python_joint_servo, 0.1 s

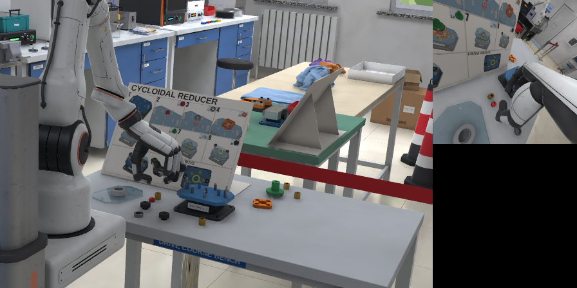R joints -14 11 131 -72 51 109, 521 -13 904, 1 -1 -100, 47 -88 1, 15, tips 24 41 155, 24 92 156, 9 62 105, -14 57 94, -30 55 85. Torso joints 536. Base. Camera -1169 -852 1565, 89 36 -27, 39 -92 7
arm.servo_j([-0.251, 0.199, 2.289, -1.257, 0.898, 1.900])
arm.gripper.move(0.015)
arm.move_thumb(0.024, 0.041, 0.155)
arm.move_index(0.024, 0.092, 0.156)
arm.move_middle(0.009, 0.062, 0.105)
arm.move_ring(-0.014, 0.057, 0.094)
arm.move_little(-0.030, 0.055, 0.085)
torso.move(0.536)
base.move(0.000, 0.000, 0.000)

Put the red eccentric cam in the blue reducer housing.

arm.servo_j([-0.282, 0.276, 2.253, -1.230, 0.945, 1.982])
arm.move_thumb(0.024, 0.041, 0.154)
arm.move_index(0.025, 0.092, 0.156)
